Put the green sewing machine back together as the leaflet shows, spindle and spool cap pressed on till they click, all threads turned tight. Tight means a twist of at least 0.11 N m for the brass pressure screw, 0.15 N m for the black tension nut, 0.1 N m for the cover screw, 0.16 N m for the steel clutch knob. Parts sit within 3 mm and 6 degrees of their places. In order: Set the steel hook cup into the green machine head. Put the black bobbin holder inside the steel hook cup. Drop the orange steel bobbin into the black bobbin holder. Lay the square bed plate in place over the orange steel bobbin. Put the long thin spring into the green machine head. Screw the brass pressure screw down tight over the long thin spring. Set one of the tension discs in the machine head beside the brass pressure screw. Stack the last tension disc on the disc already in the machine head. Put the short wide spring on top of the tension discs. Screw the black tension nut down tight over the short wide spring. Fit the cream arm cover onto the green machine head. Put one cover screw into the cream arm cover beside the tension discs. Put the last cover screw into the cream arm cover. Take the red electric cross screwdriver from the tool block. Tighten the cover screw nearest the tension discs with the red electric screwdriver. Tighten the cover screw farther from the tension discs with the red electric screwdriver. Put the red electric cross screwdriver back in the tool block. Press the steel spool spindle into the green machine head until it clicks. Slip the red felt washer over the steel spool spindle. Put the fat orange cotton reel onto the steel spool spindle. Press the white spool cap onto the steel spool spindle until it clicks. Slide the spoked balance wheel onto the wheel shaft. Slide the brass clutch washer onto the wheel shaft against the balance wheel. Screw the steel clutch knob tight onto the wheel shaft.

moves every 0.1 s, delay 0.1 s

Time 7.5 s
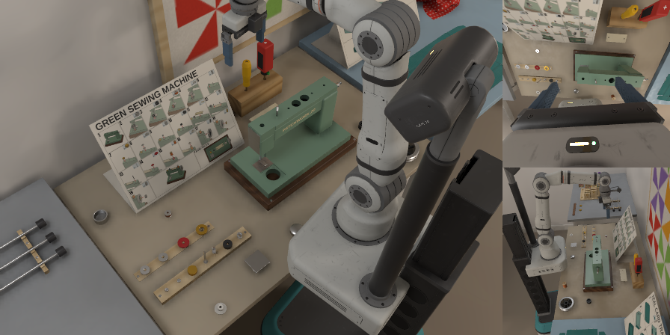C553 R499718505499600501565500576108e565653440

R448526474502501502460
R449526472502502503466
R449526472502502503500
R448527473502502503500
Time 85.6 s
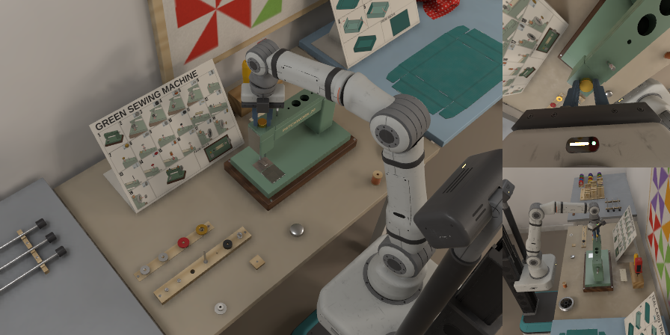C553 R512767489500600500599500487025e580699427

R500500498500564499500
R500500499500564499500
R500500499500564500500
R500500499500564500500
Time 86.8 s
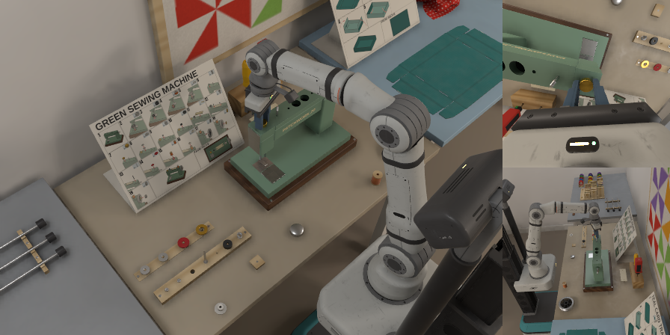C553 R512767489500600500448500414025e580699427

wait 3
R500500499500500500510
R500500499500498500500
R500500499500488500500
R500499500500476500500
R500499500500461500500
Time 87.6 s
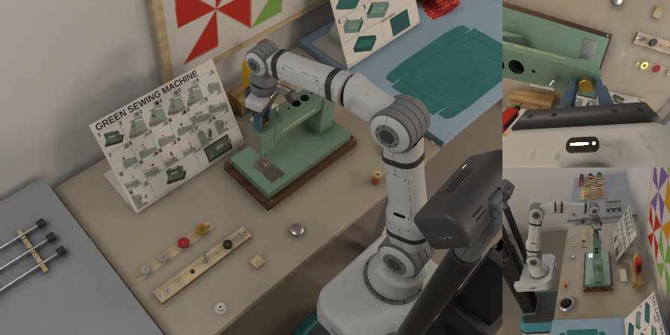C553 R512767489500600500454500411035e580699427

R500500500500449500500
R500500500500442500500
R500500500499441500500
R500499500499441500500
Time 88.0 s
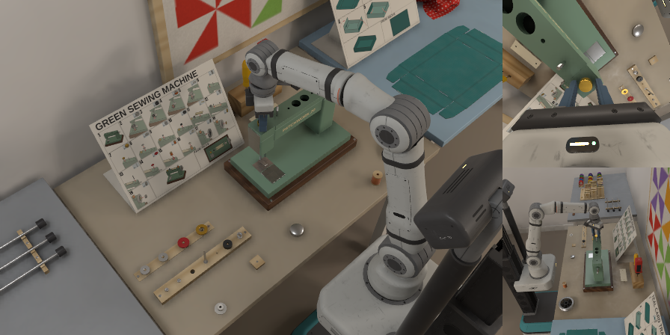C553 R512767489500600500517500401035e580699427

R500500500499441500500
R501500500500441501500
R500500500500440501500
R500499500500440500500
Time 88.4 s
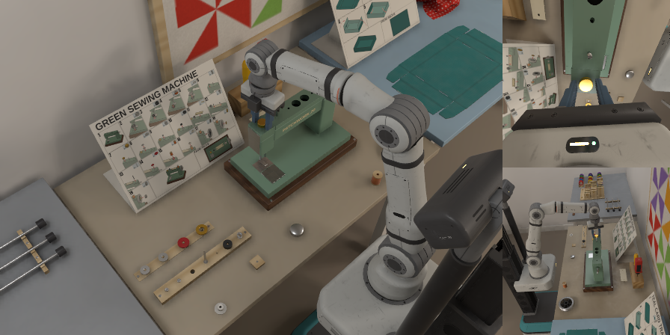C553 R512767489500600500584500446035e580699427

R500500500500441500500
R500500500499441500500
R501500500499441500500
R500500500500441500500
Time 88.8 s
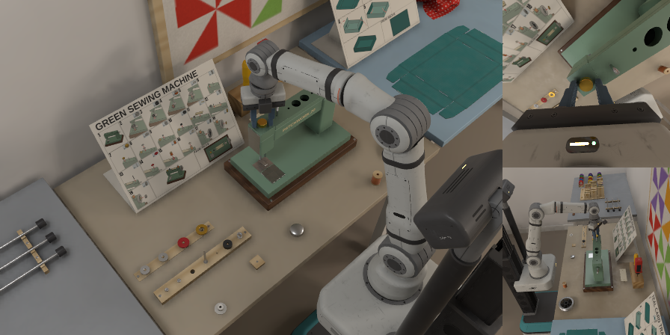C553 R512767489500600500597500526035e581699427

R500500500500441500500
R500499500500441500500
R500500500499440500500
R500500500499440500500
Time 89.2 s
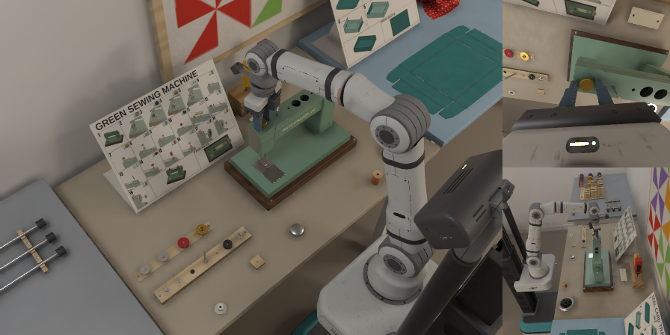C553 R512767489500600500546500589035e580699427

R500500500500441500500
R500500500500441501500
R500500499500441501500
R500499500500441500500
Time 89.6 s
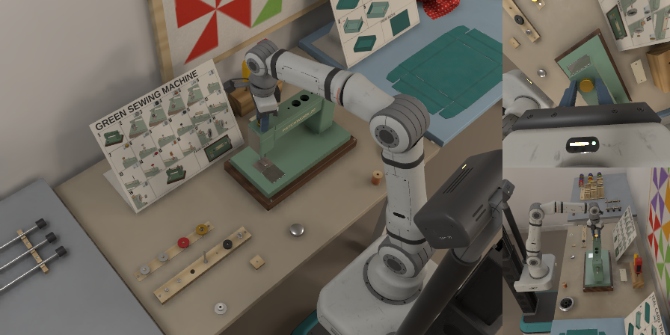C553 R512767489500600500465500594035e580699427

R500499500500441500500
R500500500500441500500
R501500500499440500500
R500500500499440500500
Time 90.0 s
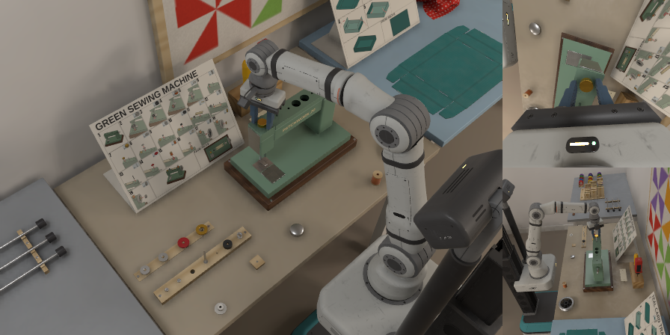C553 R512767489500600500407500538035e580699427

R500500500500442500500
R500500500500449501500
R500499499500458501500
R500499500500475500500
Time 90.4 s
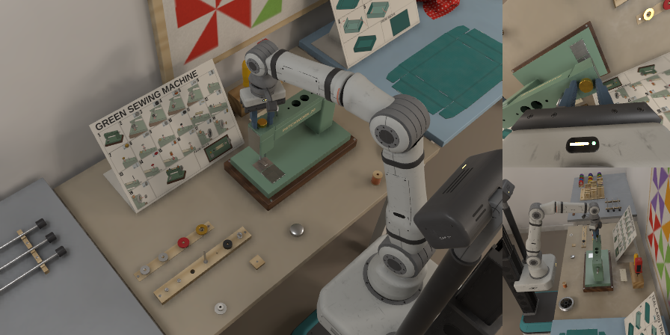C553 R512767489500600500408500460035e580699427

R500500500500490500500
hold
hold
hold
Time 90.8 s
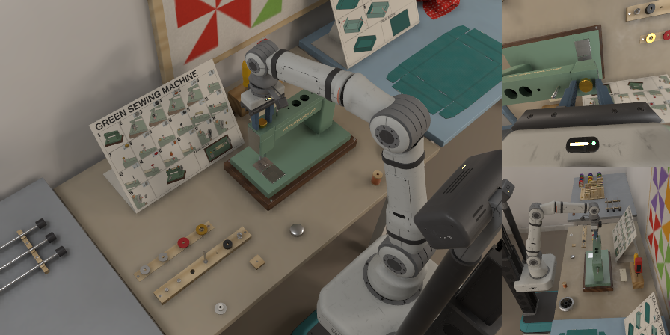C553 R512767489500600500420500441035e580699427

R500500500500500500465
R500500500500502500500
R500500500500513500500
R500499500500526500500
R500499500500543500500
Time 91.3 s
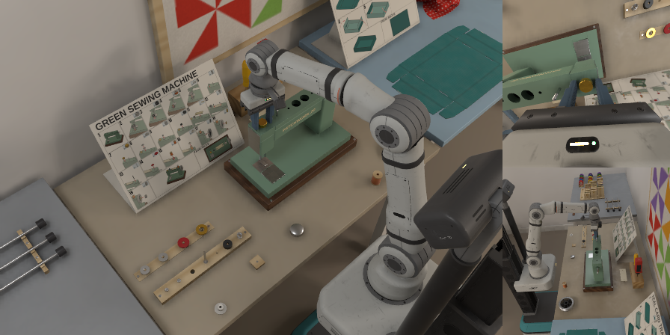C553 R512767489500600500413500450035e580699427

R500500500500555500500
R500500499500562499500
R500500500500564499500
R500500500500564499500
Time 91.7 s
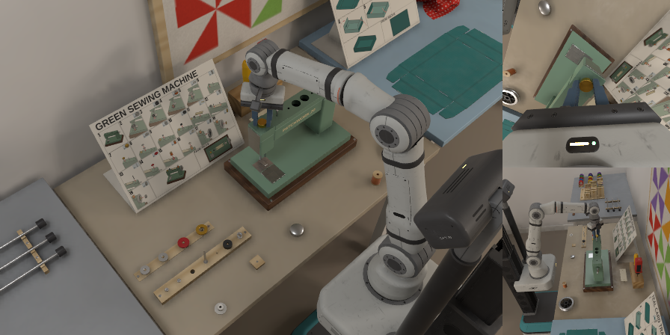C553 R512767489500600500403500525025e580699427

R501500500501564499500
R501500499501564499500
R501500499500564499500
R501500499500564500500
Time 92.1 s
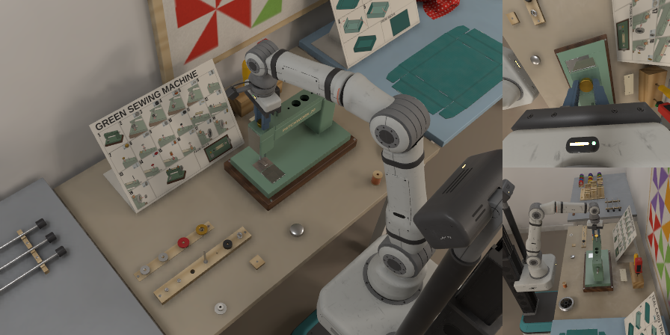C553 R512767489500600500459500591025e580699427

R501500499500564500500
R501500499500564500500
R501500499500564499500
R501500499500564499500
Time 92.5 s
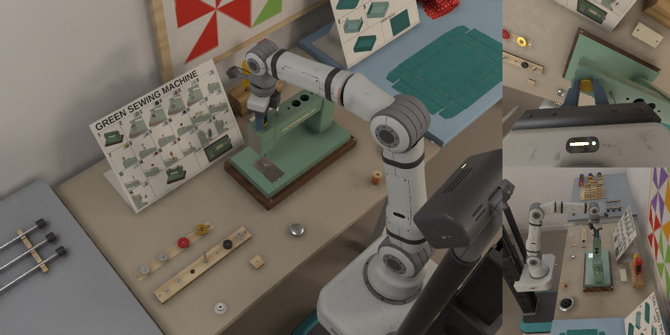C553 R512767489500600500545500589025e581699427

R501500498500564500500
R501500498500564500500
R501500498500564499500
R500500498500564499500
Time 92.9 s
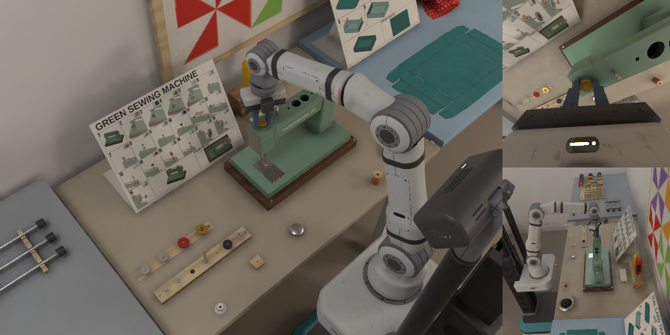C553 R512767489499600501598500520025e581699427

R500500498500564500500
R500500498500564500500
R500500498499564500500
R500500498499564500500
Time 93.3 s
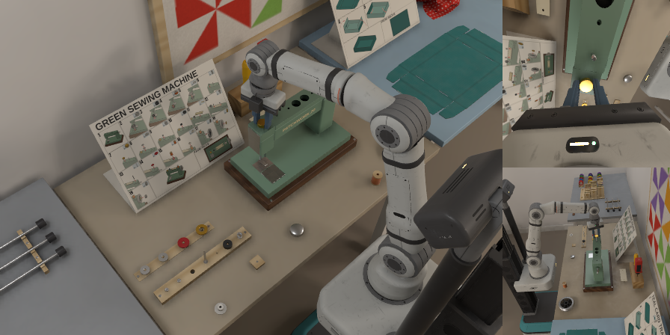C553 R512767489500600501577501436025e581699427

R500500498500564500500
R500500499500564499500
R500500499500562500500
R500500499500555500500
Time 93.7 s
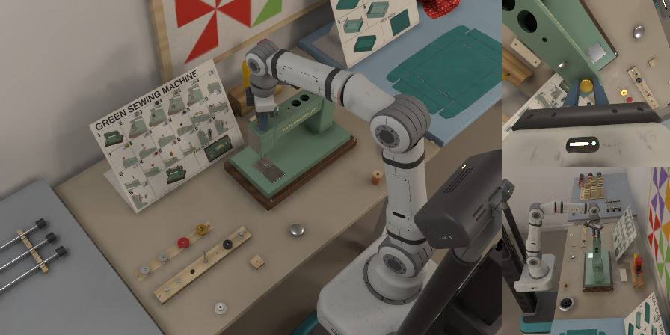C553 R512767489500600500498500400025e581699427

R500500499500544500500
R500500499500526500500
hold
hold
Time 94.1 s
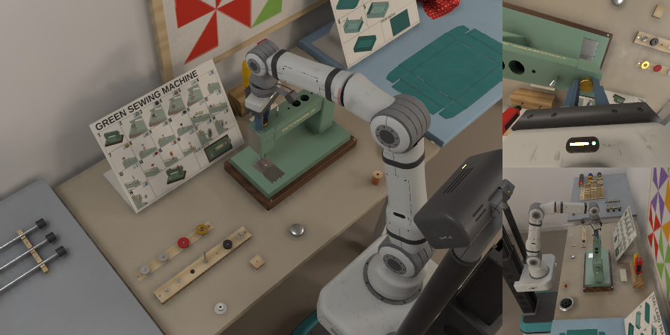C553 R512767489500600500449500414025e581699427

hold
R500500499500500500510
R500500499500498500500
R500500499500489500500
R500499500500476500500
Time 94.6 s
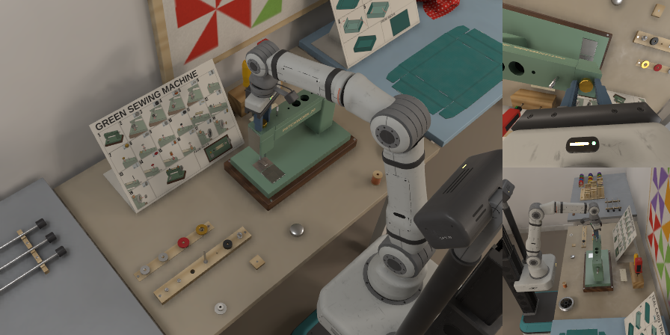C553 R512767489500600500450500413035e581699427

R500500500499460500500
R500500500499448500500
R500500500500442500500
R500499500500441500500
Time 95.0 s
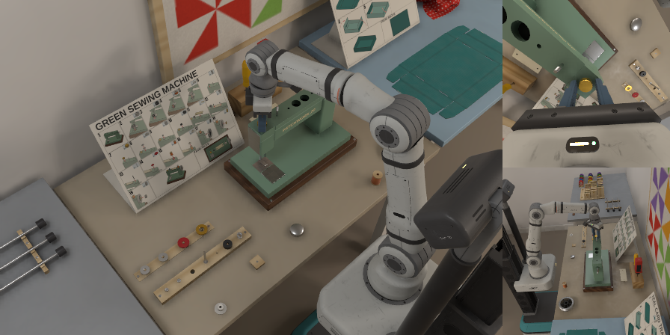C553 R512767489500600500507500400035e580699427

R500499500500441500500
R500500500499441500500
R500500500499441500500
R500500500499441500500
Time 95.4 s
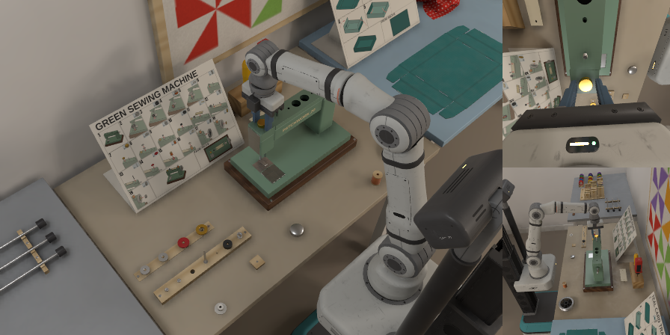C553 R512767489500600500578500438035e580699427

R500500500500441501500
R500500500500440501500
R500499500500440500500
R500500500499441500500
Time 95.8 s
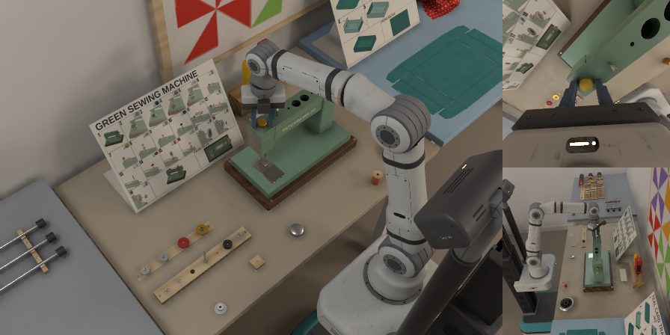C553 R512767489500600500599500516035e581699427

R500500500499441500500
R501500500500441500500
R500500500500441500500
R500500500500441500500
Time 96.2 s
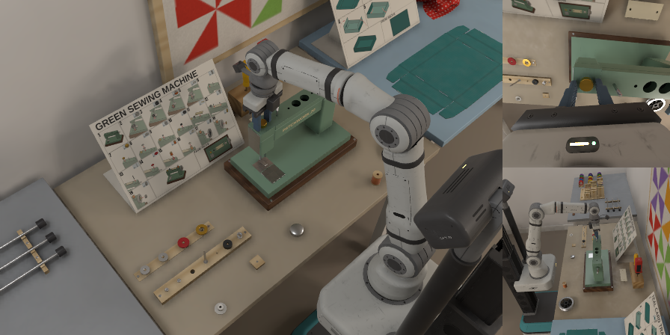C553 R512767489500600500555500583035e580699427

R500500500500440500500
R500499500500440500500
R500499500499441500500
R500500500499441500500
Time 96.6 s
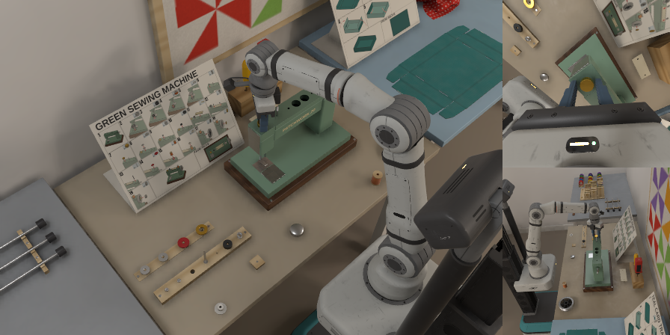C553 R512767489500600500475500597035e580699427

R500500500499441501500
R500500499500440501500
R500500500500441501500
R500500500500441500500
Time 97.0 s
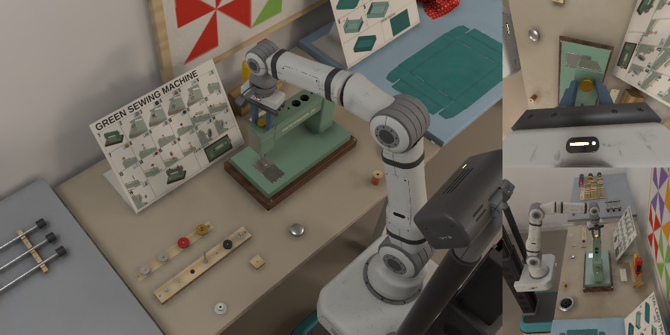C553 R512767489500600500412500547035e580699427

R500499500500441500500
R500500500500442500500
R501500500500448500500
R501500500500457500500
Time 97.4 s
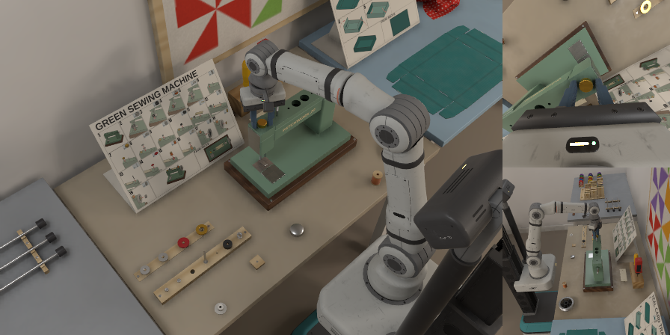C553 R512767489500600500405500468035e580699427

R500499500500475500500
R500499500500490500500
R500500500
hold
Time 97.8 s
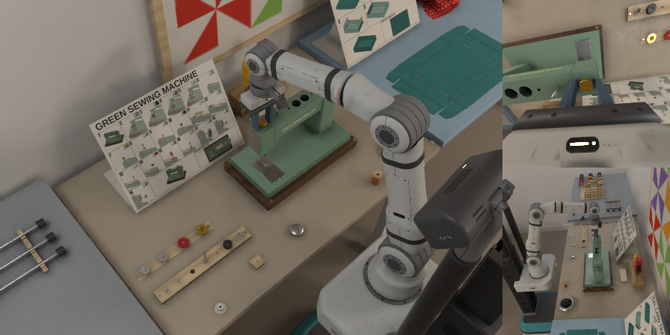C553 R512767489500600500420501440035e580699427

hold
R500500500500501501465
R500500500500503500500
R500500500500513500500
R499500500500525500500
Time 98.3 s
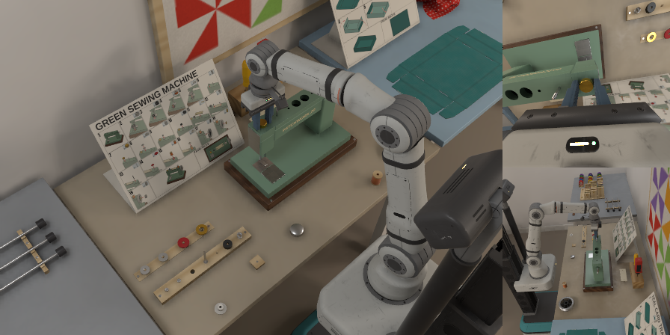C553 R512767489500600500418500443026e581699427

R500500500500539500500
R500500500500550500500
R500500500500555500500
R500500500500556500500
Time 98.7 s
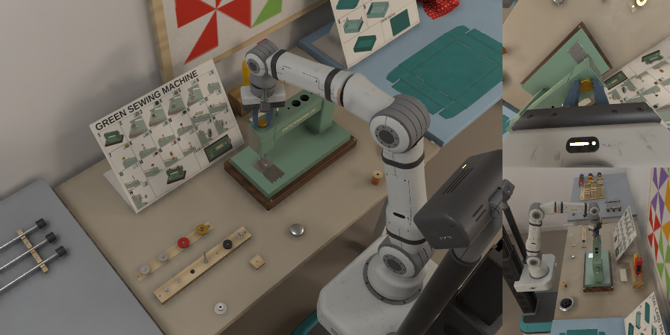C553 R512767489500600500400500497025e580699427

R500500500500556500500
R501500500501557499500
R501500500501557499500
R501500500500556499500
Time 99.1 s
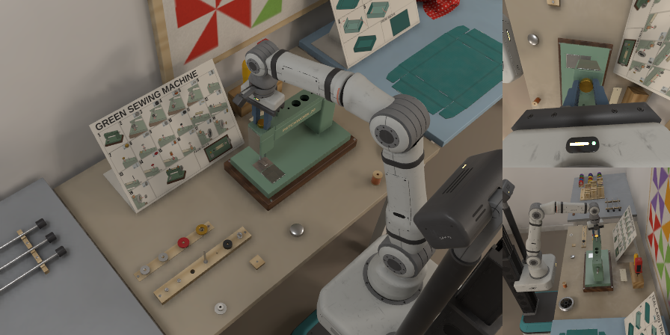C553 R512767489500600500428500569025e580699427

R501500500500556500500
R502500500500556500500
R502500499500556499500
R502500499500557499500
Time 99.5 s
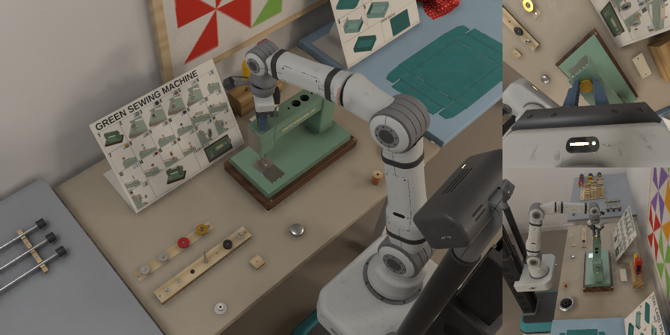C553 R512767489499600500498500600025e580699427

R502500499500557499500
R502500498500556499500
R502500498500556499500
R502500498500555499500
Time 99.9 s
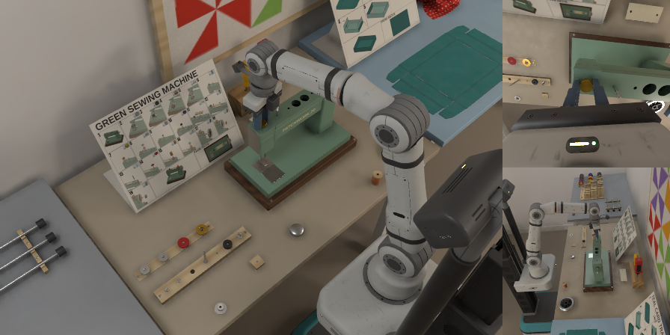C553 R512767489499600500569500572025e580699427

R501500498500550499500
R501500498500543499500
R501500497500534499500
R501500497500526499500
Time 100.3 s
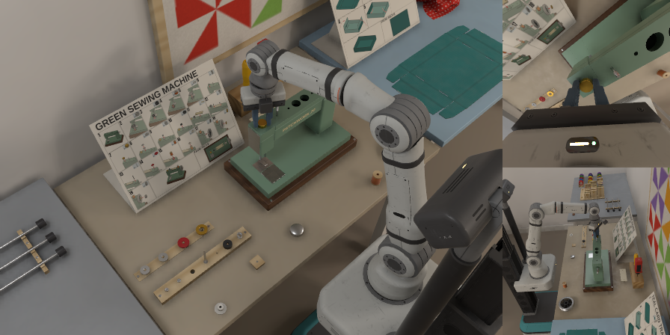C553 R512767489499600500599501514025e580699427

R501500497499522499500
R500500497499521499500
R500500497499521499500
R500500497500521499500
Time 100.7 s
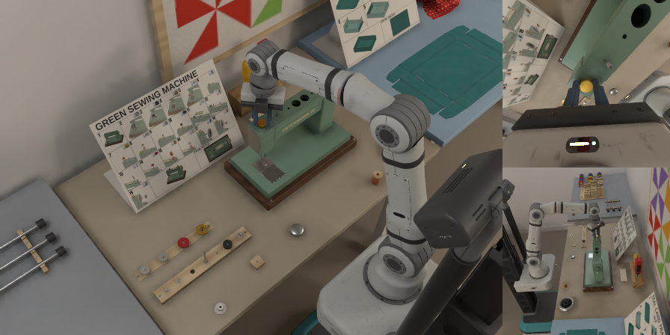C553 R512767489499600500598501482025e581699427

R500500497500521499500
R500500497499521500500
R500500497499521500500
R500500498499521500500
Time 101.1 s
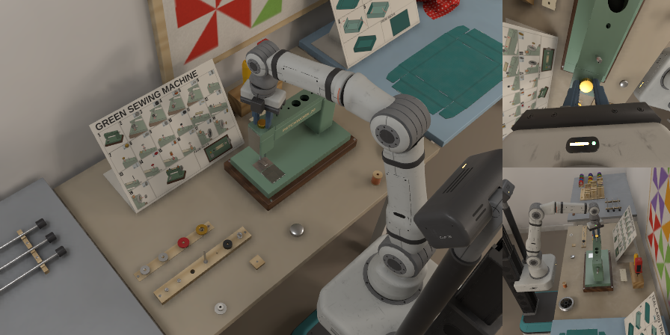C553 R512767489500600501589501454025e581699427

R500500498499521500500
R500500498499521500500
R499500498499521500500
R499500498500521500500
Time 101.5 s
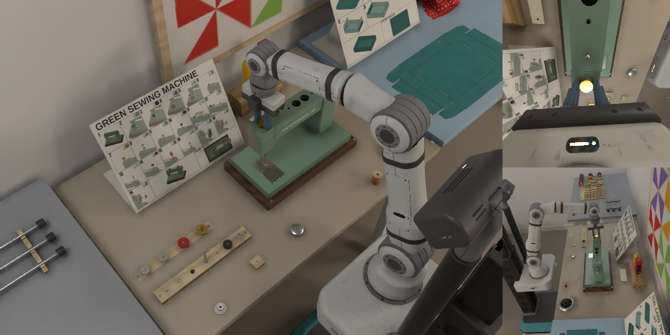C553 R512767489500600500571501430025e581699427

R499500498500516500500
R500500500500496500500
hold
hold
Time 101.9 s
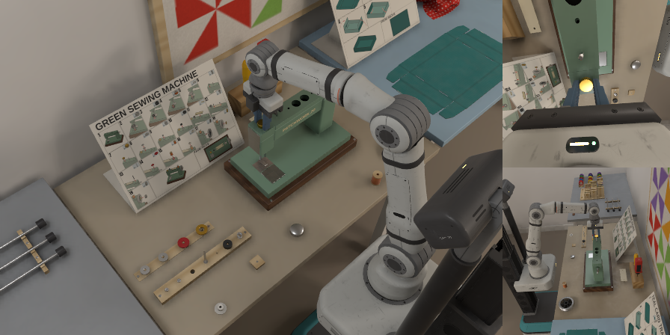C553 R512767489500600501565501424025e581699427

hold
hold
R500500500500508500500
R500500500500516500500
R500500500500522500500
